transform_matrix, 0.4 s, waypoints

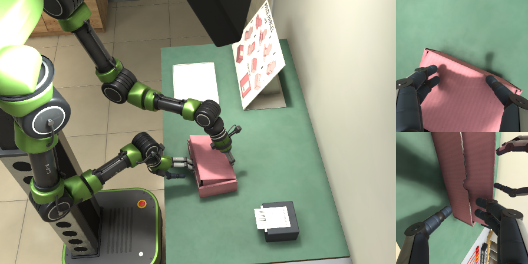R 409 -67 82, 77 3 -64, 64 3 77, 42, tips 0 -27 146, 12 33 147, -12 31 147. L 560 0 107, 13 25 -96, 43 -88 -17, 87, tips 0 54 146, 12 -53 147, -12 -49 148. Base. Camera 448 -878 1434, 1 59 -80, 100 -6 -3
right matrix: -0.045 0.642 0.766 0.409 0.999 0.032 0.032 -0.067 -0.004 0.766 -0.643 0.082; gripper: 0.042; thumb: 0.000 -0.027 0.146; index: 0.012 0.033 0.147; middle: -0.012 0.031 0.147
left matrix: 0.891 0.433 0.134 0.560 0.392 -0.885 0.251 0.000 0.227 -0.171 -0.959 0.107; gripper: 0.087; thumb: 0.000 0.054 0.146; index: 0.012 -0.053 0.147; middle: -0.012 -0.049 0.148
base: 0.000 0.000 0.000

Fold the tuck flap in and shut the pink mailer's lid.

right matrix: -0.027 0.521 0.853 0.424 1.000 0.016 0.022 -0.153 -0.002 0.853 -0.522 0.106; gripper: 0.037; index: 0.012 0.026 0.147; middle: -0.012 0.026 0.147
left matrix: 0.994 0.097 0.047 0.481 0.096 -0.995 0.025 -0.013 0.049 -0.020 -0.999 0.137; gripper: 0.089; middle: -0.012 -0.053 0.147
